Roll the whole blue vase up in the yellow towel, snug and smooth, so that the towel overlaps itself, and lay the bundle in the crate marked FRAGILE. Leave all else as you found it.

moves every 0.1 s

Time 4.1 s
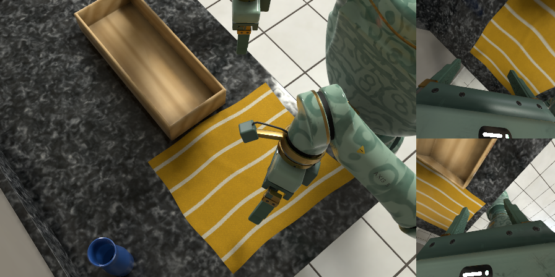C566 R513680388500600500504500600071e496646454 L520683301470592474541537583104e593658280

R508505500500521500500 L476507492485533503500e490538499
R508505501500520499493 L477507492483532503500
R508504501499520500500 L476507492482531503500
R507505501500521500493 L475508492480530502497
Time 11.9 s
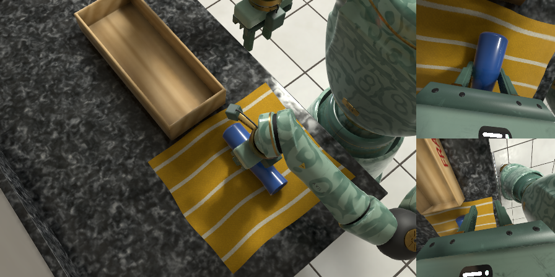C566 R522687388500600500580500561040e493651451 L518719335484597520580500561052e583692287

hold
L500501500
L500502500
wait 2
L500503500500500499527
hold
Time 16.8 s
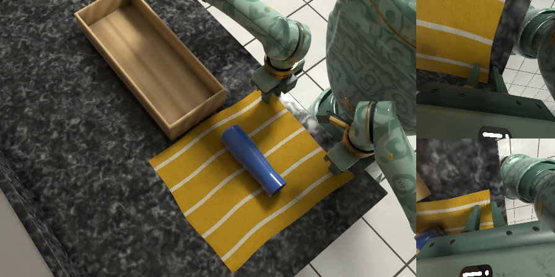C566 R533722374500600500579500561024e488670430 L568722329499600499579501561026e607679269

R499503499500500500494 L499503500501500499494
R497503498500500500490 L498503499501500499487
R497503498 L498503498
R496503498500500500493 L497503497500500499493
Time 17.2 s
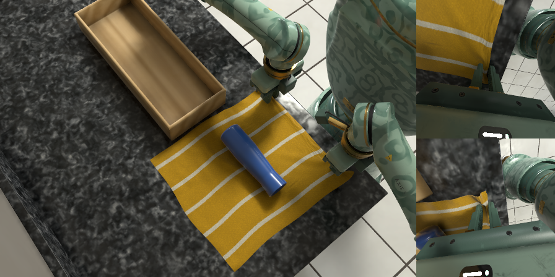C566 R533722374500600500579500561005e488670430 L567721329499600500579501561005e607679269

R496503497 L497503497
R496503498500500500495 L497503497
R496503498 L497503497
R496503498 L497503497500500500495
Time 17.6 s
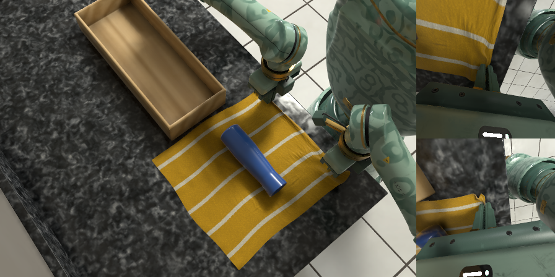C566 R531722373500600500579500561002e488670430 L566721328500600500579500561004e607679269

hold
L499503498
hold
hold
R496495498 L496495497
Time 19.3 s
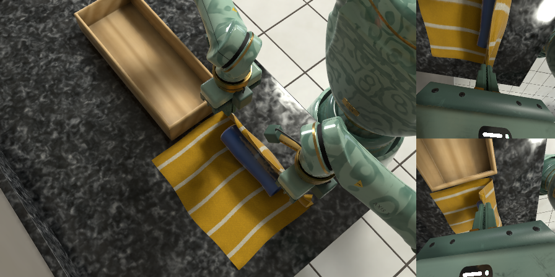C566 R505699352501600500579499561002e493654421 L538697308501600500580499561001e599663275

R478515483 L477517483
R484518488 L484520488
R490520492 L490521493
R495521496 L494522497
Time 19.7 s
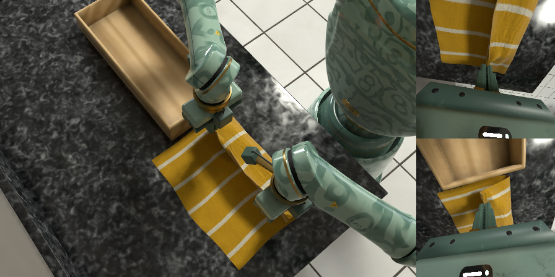C566 R497706346501600500579499561002e493658417 L530706302501600500580499561001e595671276

R498521498 L497522499
R500519500 L500519500
R502514502 L502515501
R502508502 L502508501
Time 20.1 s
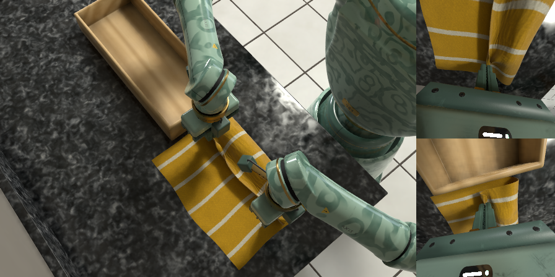C566 R497715345501600500579500561002e492662417 L530714301500600500580500561001e595677276

L501503501
hold
hold
hold
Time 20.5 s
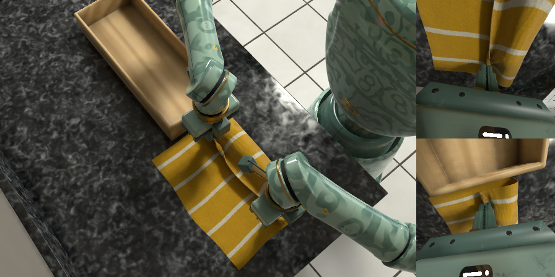C566 R497715346501600500579500561002e492663417 L530715301500600500580500561001e595678276

R497499498500500500516 L498499498500500500517
R494499495500500500528 L494499495500500500529
R491499493 L490499493
R489497492500500501505 L489497492500500501505e493504505
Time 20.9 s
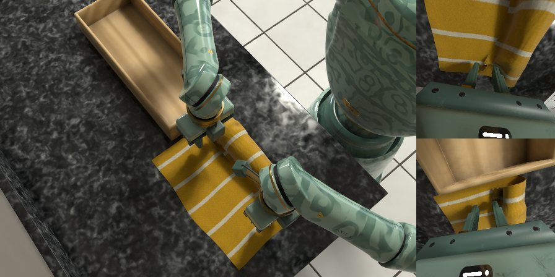C566 R494715343501600500579499561035e493663415 L527715299500600500580500561035e594678277

R489489495 L490487493498500503500
R490478500500500500510 L492476494496500505512
R485465505499500501500 L489462496493500510500
R479458510498500502516 L486455500489500515515
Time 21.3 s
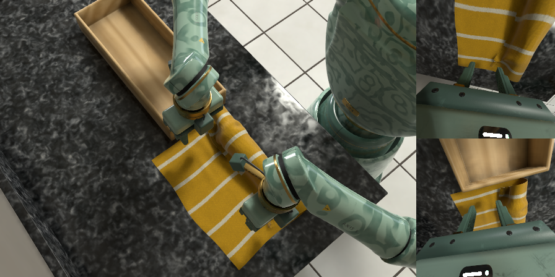C566 R487703343499600499579501561059e494657414 L522702296489599492579514560060e592673278

R475460520497500504500 L485465510483500521500
R472467529495500507516 L486479521480500526514e498506501
R470473535494500508500 L488487528479500528500e496512502
R471478536494500508507 L489489530479500529514e492510506
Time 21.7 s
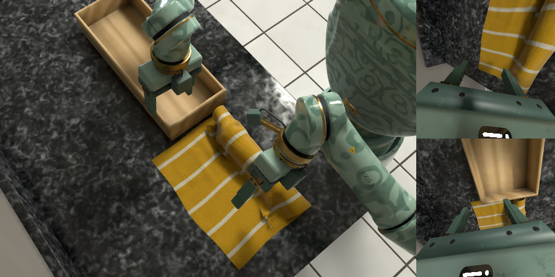C566 R474690356490599491579514560084e493650428 L515693306453580463564560548089e591673279

R478483529495500507500 L490489531480500529500e488507509
R486489520497500505500 L491489531480500528513e484505513
R493494510 L492488530479500527500e480505518
L493487529480501526507
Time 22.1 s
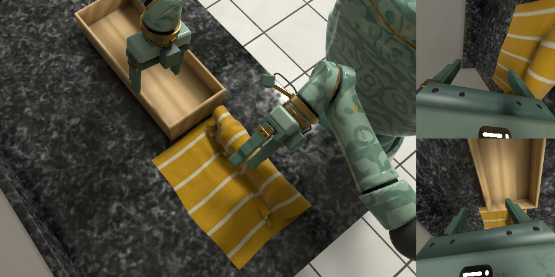C566 R469686364484598487578521559084e493649439 L511688319427539444531592523110e584675285

L495490524484501522500
L497493517489500516500
L498496509494500508500
L500498503
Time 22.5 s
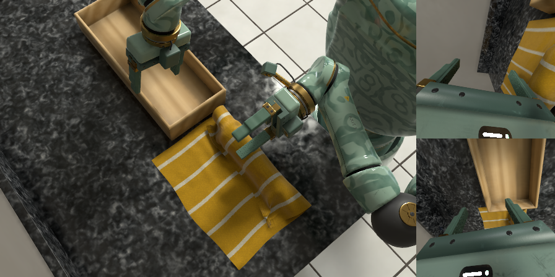C566 R469686364484598487578520559084e493649439 L510685326421515440512599509110e578678291

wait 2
L500500500
hold
L503504502
L507513505
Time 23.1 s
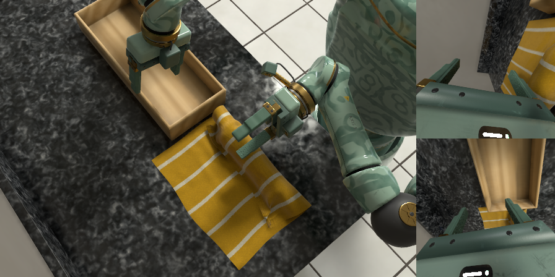C566 R469686364484598487578520559084e493649439 L510686326421516440513599509110e578679291

L507517505e499513502
L504515503e499509501
L502510501e500506501
Le500503500
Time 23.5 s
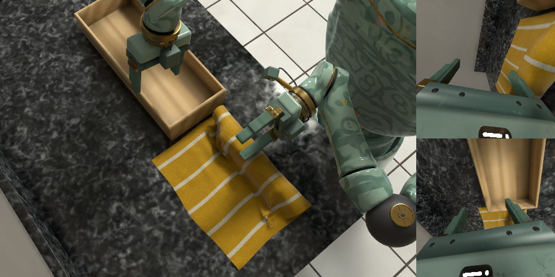C566 R469686364484598487578520559084e493649439 L512692327421515440512599509109e578683292

L501503500
hold
hold
L495503496
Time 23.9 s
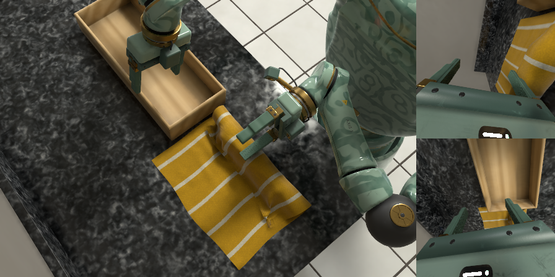C566 R469686364484598487578520559084e493649439 L512692327421515440512599509109e578684291

L489504492
L484505488
L480507485e503483496
L478507484e503484497
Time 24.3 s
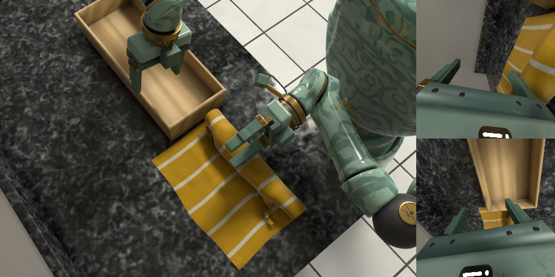C566 R469686364484598487578520559084e493649439 L506693322422515440512599509108e579677290

L478506484e502487498
L478507484e501491499
L478506484e501493499
L478506484e500495501
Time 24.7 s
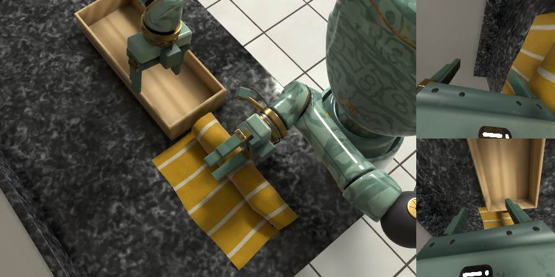C566 R469686364484598487578521559084e493649439 L496693315422516440512599509108e580672289

L477507484500500500500e500497500
L478507484e498498502
L479505485e498498503
L483505488
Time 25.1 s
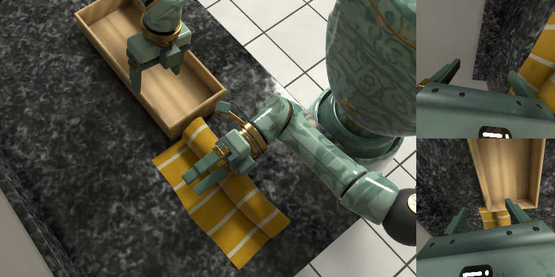C566 R469686364484598487578520559084e493649439 L487695308422517440513599510108e579670290

R500500500 L489503493
L494499497
L498494499
L504486504
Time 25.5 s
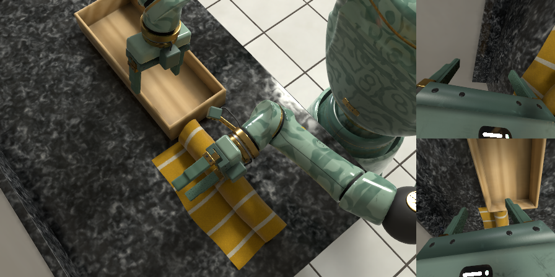C566 R469686364484598487578520559084e493649439 L484694306422517440514599510110e579669291

L511480508
L522483516e503492498
L530489522
L528493520
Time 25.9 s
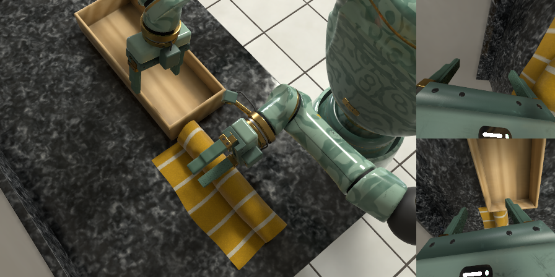C566 R469686364484598487578520559084e493649439 L492687312421516440513599509110e580667289

L521496514
L511498507
hold
L500500501
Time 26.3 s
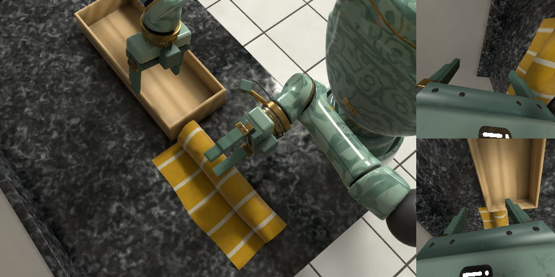C566 R469686364484598487578520559084e493649439 L498686316422516440513599509110e580668289

hold
hold
hold
L502507501
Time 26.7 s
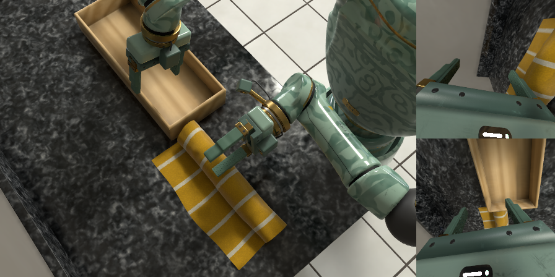C566 R469686364484598487578520559084e493649439 L498687316422516440512599509110e580668289

L503515502
L502515501e498506501
L500511500
L496506497
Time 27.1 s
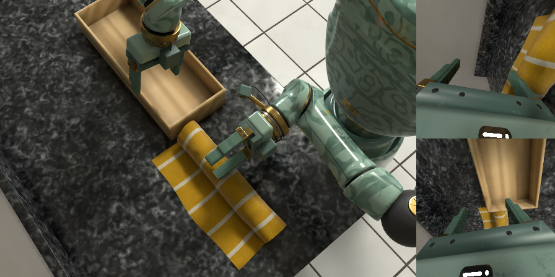C566 R469686364484598487578520559084e493649439 L498692316422515440512599509109e579670290

L491505493
L484505488
L479506484
L478507484e499496502
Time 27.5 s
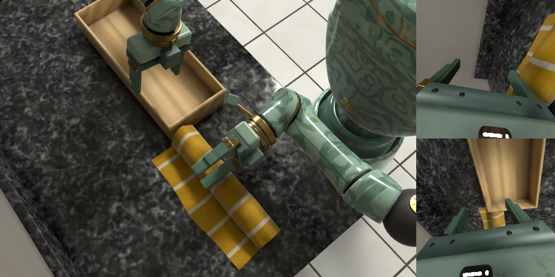C566 R469686364484598487578520559084e493649438 L491692311422515440512599509108e580670290

L478507485e498496503
L478507485e497499504
L478507485e497500504
L478507485
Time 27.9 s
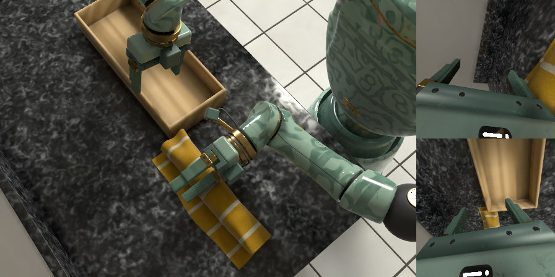C566 R469686364484598487578521559084e493649439 L481693303422516440512599510108e578668291

L479506485
L478507485
L479506486
L483506489
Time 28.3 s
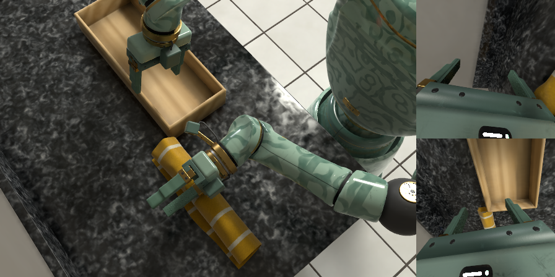C566 R469686364484598487578520559084e493649439 L472694297422517440513599510108e576669294

L488505493
L494500497
L499495500e500495501
L505487504
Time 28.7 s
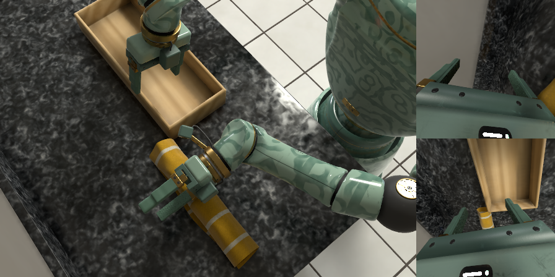C566 R469686364484598487578520559084e493649439 L470693295422517440513599510110e575668295

L511480509
L522483516
L531490522
L528493520e507494493
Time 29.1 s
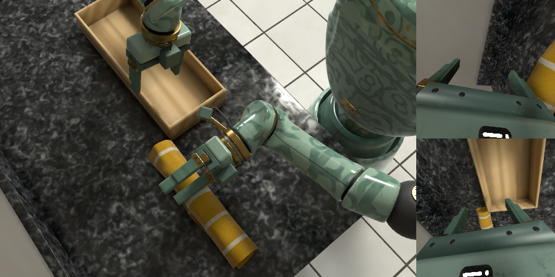C566 R469686364484598487578520559084e493649439 L480687303421516440513599509110e579665292

L520495515
L511497508
hold
hold
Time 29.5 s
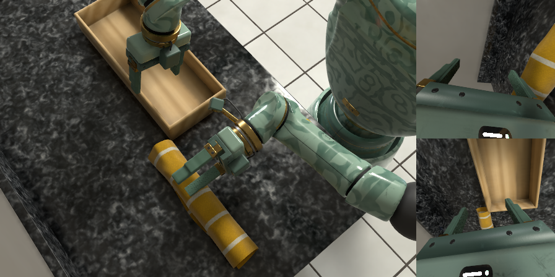C566 R469686364484598487578520559084e493649439 L484686306422516440512599509110e580663291

L500500500
hold
L497504498
L492511494
L490515493
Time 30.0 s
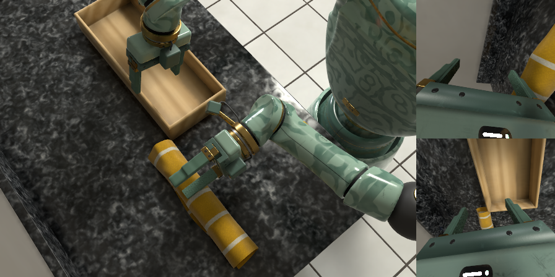C566 R469686364484598487578520559084e493649439 L482689304422516440512599509110e579666292

L494515495
L496511496
L493506495
L487506491
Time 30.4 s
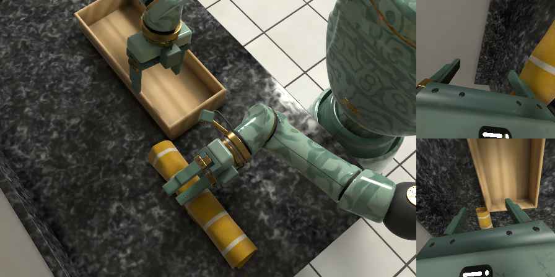C566 R469686364484598487578521559084e493649439 L478692302422515440512599509108e578668292

L481507487e496499506
L479507485
L479507485
L479507485
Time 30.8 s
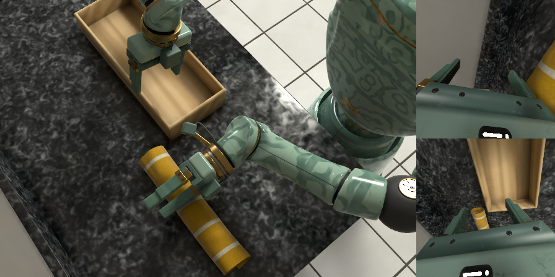C566 R469686364484598487578521559084e493649438 L470693295422516440512599510108e575668295

L478507485
L478507485
L478506485
L481505487
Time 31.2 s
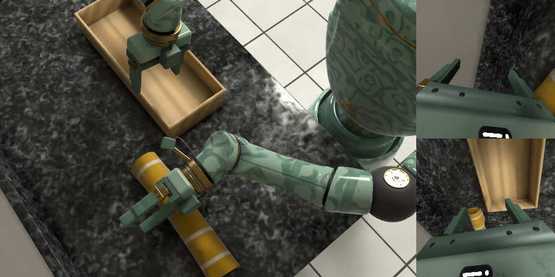C566 R469686364484598487578521559084e493649439 L461694288422517440513599510109e572671300

L486504491
L492501495
L497496498e498497504
L501490501
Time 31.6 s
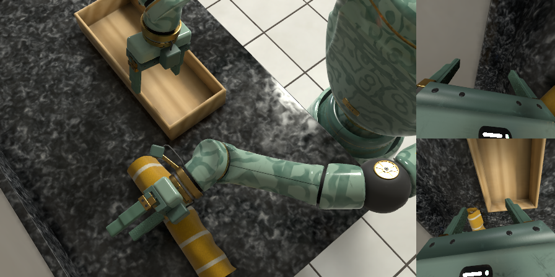C566 R469686364484598487578520559084e493649439 L457694285422517440514599510110e570671304

L505483505
L514483510
L524487516
L526491519e512488484
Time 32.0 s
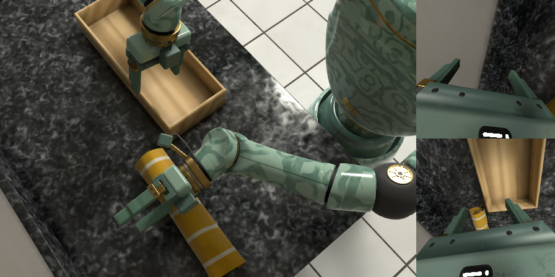C566 R469686364484598487578520559084e493649439 L463688290422516440513599509110e573666299

L522494516e508490490
L514497510
hold
hold
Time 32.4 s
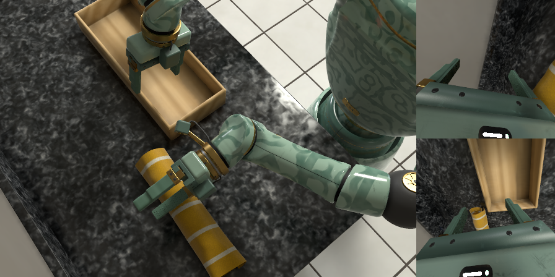C566 R469686364484598487578520559084e493649439 L469686294421515440512599509110e576664296

hold
hold
L501499501
hold
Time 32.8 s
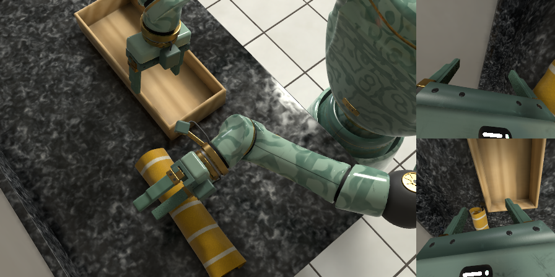C566 R469686364484598487578520559084e493649439 L469686294422516440512599509110e576664296

hold
hold
L507506505
L512513509
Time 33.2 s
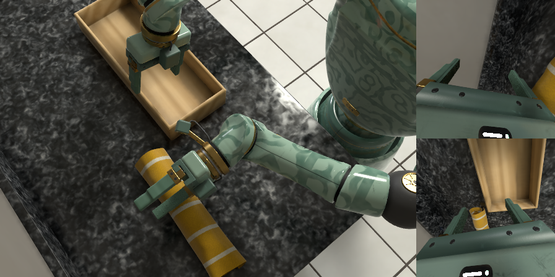C566 R469686364484598487578520559084e493649439 L470688295422516440513599509110e576664295

L510515506
L504513502
L498508499
L493504495
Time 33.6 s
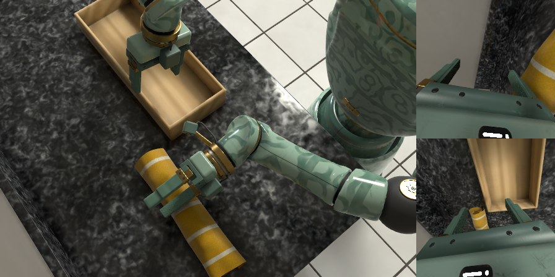C566 R469686364484598487578520559084e493649439 L472692296422515440512599509109e576667295

L487505491
L484505489
L486504491e495501508
L491503494
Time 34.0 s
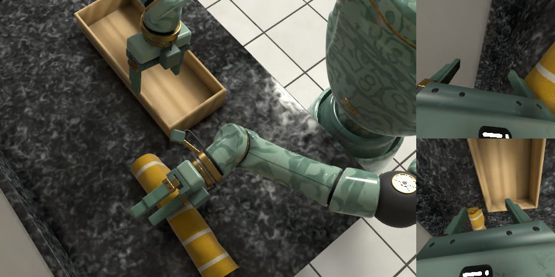C566 R469686364484598487578520559084e493649439 L465693292422516440512599510109e574668298

L496499497
L499494500
L502487502
L505483504
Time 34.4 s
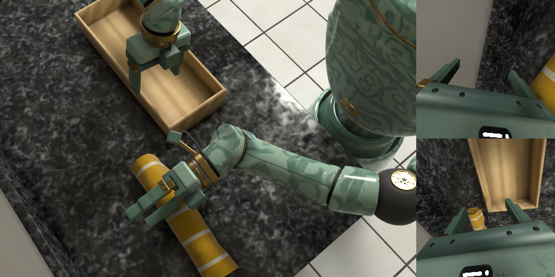C566 R469686363484598487578520560084e493649439 L465690291422516440513599509110e574667298

L509486506
L511492507
L507496505
hold
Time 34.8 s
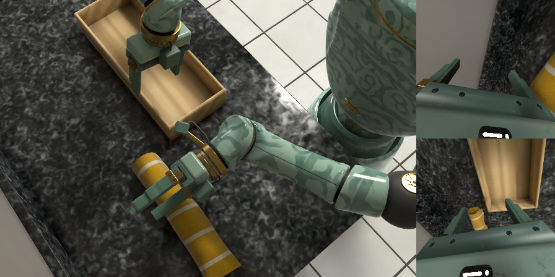C566 R469686364484598487578520559084e493649439 L468686294422516440513599509110e576664296

hold
hold
hold
hold
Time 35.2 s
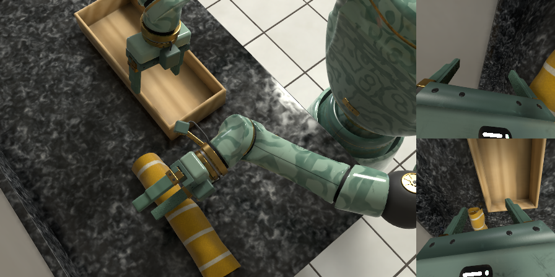C566 R469686364484598487578520559084e493649439 L468686294422516440512599509110e576664296

hold
hold
hold
hold
L511497497
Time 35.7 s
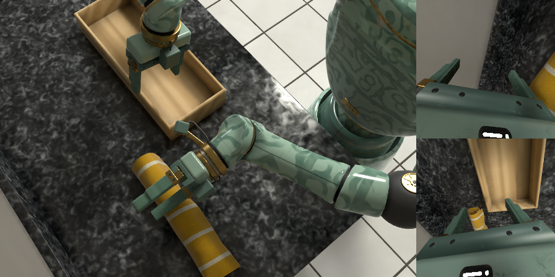C566 R469686364484598487578520559084e493649439 L468686294422516440512599509110e576664296

R501499499 L522493493e515490483
R504500489498500500500 L533489488e525485475
R506502477496499499500 L542487485
R509504463495499497500 L547486483
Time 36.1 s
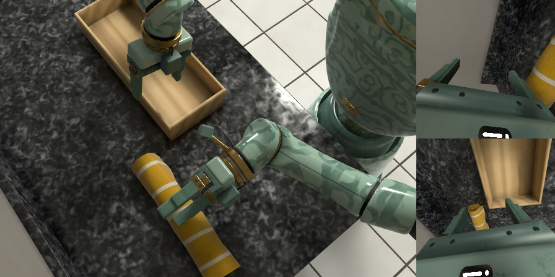C566 R470687356486598484578521559084e493650432 L484682289421515440512599509110e590658282

R511505451493498497500 L548485482
R513506446492498497500 L549486482e542489474
R513506446491498497500 L549485483e545488477
R513509447491498497500e505516462 L549485483e546491479
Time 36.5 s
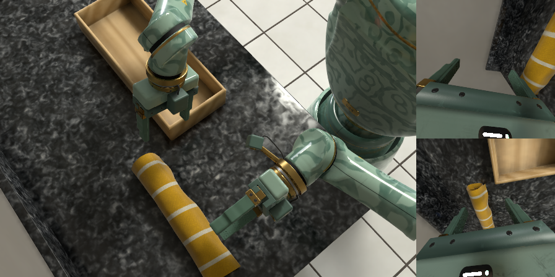C566 R475689336490596474577524559084e494653419 L503676282421515440512599509110e605655274

R512513448492498497500e507519461 L548485483e548494482
R511519451493498497500 L547487482e548497486
R510522456494498498500 L544487484
R508519467495499499500 L535489489
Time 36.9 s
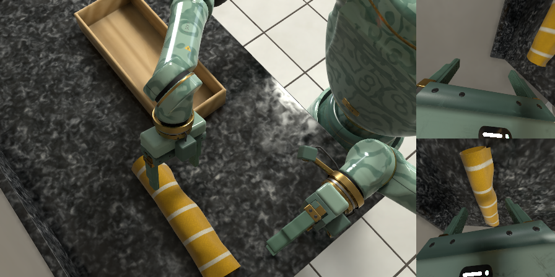C566 R480697314496593464577526559084e498661402 L523670275421516440512599509110e626653267

R505514478496500500500 L523492492
R502507489 L511496496
R500502497499500500500 L504498499
hold
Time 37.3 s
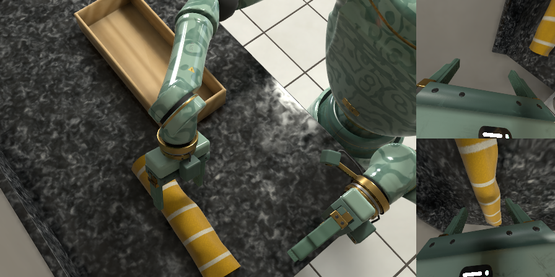C566 R481701308496592461577527558084e500664398 L530668273422516440513599509110e633654266

hold
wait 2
R500498501
hold
hold
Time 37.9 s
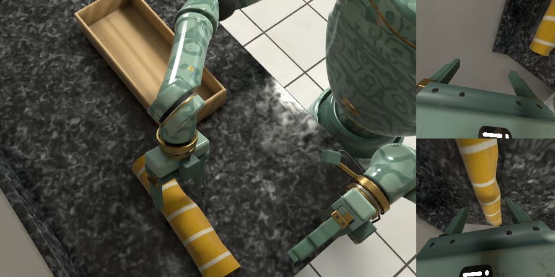C566 R481701308496592461577527558084e500664398 L530668273422516440512599509110e633654266

hold
R501508499
R501516497500500500497
R500521495
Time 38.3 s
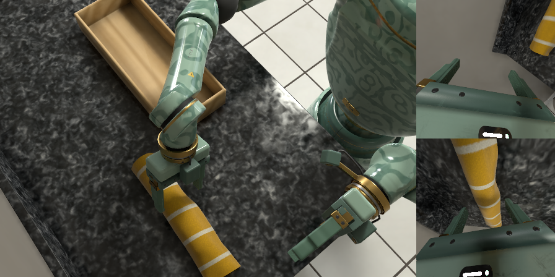C566 R481707307497592461577527558081e500668397 L530668273422516440513599509110e633654266

R499521493
R500520493
R500518493
R500515493
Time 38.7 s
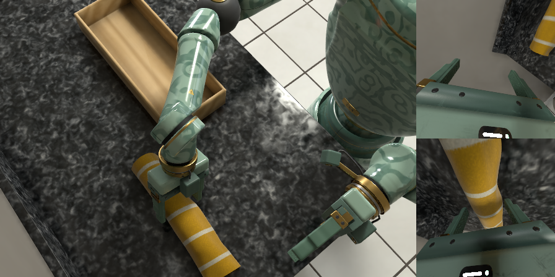C566 R481714304497592461577527558081e501671395 L530668273422516440513599509110e633654266

R500513494
R500507497
R500502500
hold
